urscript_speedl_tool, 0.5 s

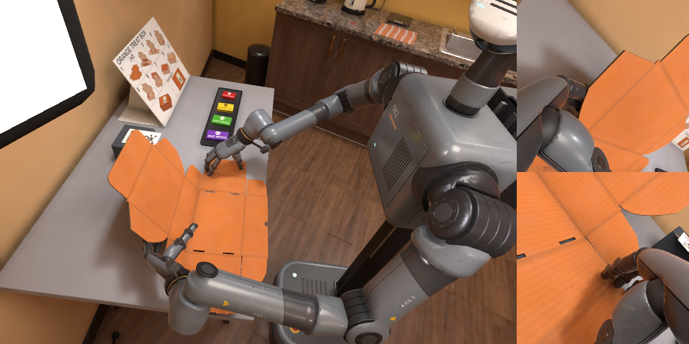R -24 788 741, -4 100 1, -95 -4 -31, 96, tips 17 -13 122, 29 106 123, 6 107 124, -18 107 121. L -136 667 398, 11 8 99, 89 -45 -6, 96, tips 17 13 122, 29 -106 123, 6 -107 125, -18 -107 121. Base. Camera 804, 9 73 68, 99 -12 0

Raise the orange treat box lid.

speedl(in_tool([0.000, 0.000, 0.000, 0.00, 0.00, 0.00]), a=5) # right
rq_move(20) # right
set_thumb([0.000, 0.002, 0.000]) # right
set_index([0.000, 0.000, 0.000]) # right
set_middle([0.000, 0.000, 0.000]) # right
set_ring([0.000, 0.000, 0.000]) # right
speedl(in_tool([-0.078, 0.103, 0.009, -0.14, -0.43, 0.88]), a=5) # left
rq_move(0) # left
set_thumb([0.000, 0.000, 0.000]) # left
set_index([-0.002, 0.014, 0.005]) # left
set_middle([0.000, 0.000, 0.000]) # left
set_ring([0.000, 0.000, 0.000]) # left
set_base([0.000, 0.000, 0.000])
